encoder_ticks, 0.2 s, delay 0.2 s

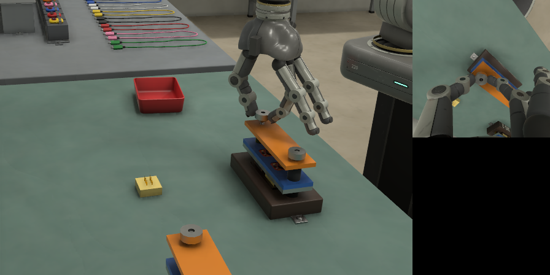R joints 13 13 18 124 -19 52 -117, 481 20 132, 0 0 -100, -36 93 0, 23, tips 0 -24 176, 30 114 166, 0 22 178, -30 114 166. Torso joints 687. Camera 1179 768 552, -54 -72 -43, -81 58 5
2201,2192,2249,3457,1830,2635,718,23,0,-24,176,30,114,166,0,22,178,-30,114,166,687

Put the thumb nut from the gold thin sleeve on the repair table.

2207,2190,2254,3455,1828,2639,679,9,0,-13,172,30,101,174,0,5,172,-30,101,174,687
